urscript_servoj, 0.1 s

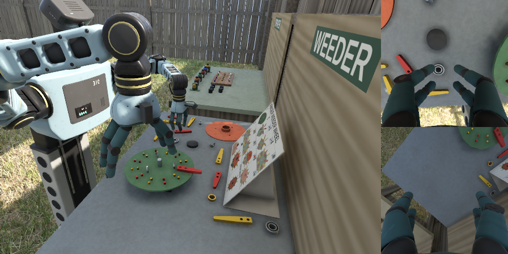R joints 132 35 -119 63 -59 103 143, 539 -276 359, 0 0 -100, 50 87 0, 112, tips 19 -66 131, 19 66 131, -19 66 131, -19 -66 131. L joints 87 89 -90 135 -93 87 -38, 340 308 111, 1 0 -100, 9 -100 1, 34, tips 18 25 131, 19 -25 131, -19 -25 131, -19 25 131. Torso joints 680. Base. Camera 775 -583 619, -34 82 -46, 92 40 3
servoj([2.3014, 0.6024, -2.0735, 1.0989, -1.0274, 1.7987, 2.5026]) # right
rq_move(0) # right
set_thumb([0.019, -0.066, 0.131]) # right
set_index([0.019, 0.066, 0.131]) # right
set_middle([-0.019, 0.066, 0.131]) # right
set_ring([-0.019, -0.066, 0.131]) # right
servoj([1.5142, 1.5449, -1.5747, 2.3578, -1.6211, 1.5179, -0.6679]) # left
rq_move(178) # left
set_thumb([0.018, 0.025, 0.131]) # left
set_index([0.019, -0.025, 0.131]) # left
set_middle([-0.019, -0.025, 0.131]) # left
set_ring([-0.019, 0.025, 0.131]) # left
set_torso([0.680])
set_base([0.000, 0.000, 0.0000])

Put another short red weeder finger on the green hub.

servoj([2.3029, 0.5967, -2.0725, 1.0885, -1.0270, 1.8046, 2.4989]) # right
servoj([1.5044, 1.7982, -1.5803, 2.3944, -1.6179, 1.5066, -0.9017]) # left
set_torso([0.677])
